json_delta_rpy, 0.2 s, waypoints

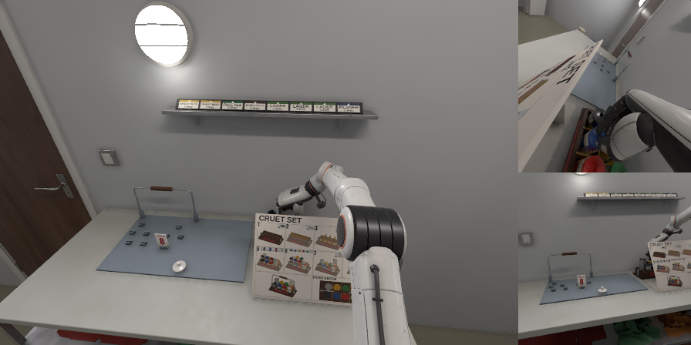R 766 101 123, 3 0 -100, 22 98 1, 3, tips 21 54 176, 33 76 177, 9 80 178, -15 61 79, -31 59 72. Base. Camera 33 164 785, 87 7 -49, 8 -100 0

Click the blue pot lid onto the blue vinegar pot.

{"arm": {"position": {"x": -1.4, "y": 0.1, "z": -13.7}, "rotation": {"roll": -0.1, "pitch": 0.1, "yaw": 0.0}, "grip": 0.00, "thumb": {"thumb_x": -2.0, "thumb_y": 10.0, "thumb_z": -3.0}, "index": {"index_x": -0.5, "index_y": -1.8, "index_z": -0.6}, "middle": {"middle_x": 0.0, "middle_y": -8.0, "middle_z": -4.0}, "ring": {"ring_x": -0.3, "ring_y": 0.5, "ring_z": -0.6}, "little": {"little_x": 0.7, "little_y": -0.1, "little_z": 0.1}}, "base": {"forward": 0.0, "left": 0.1, "turn_left": 0.0}}
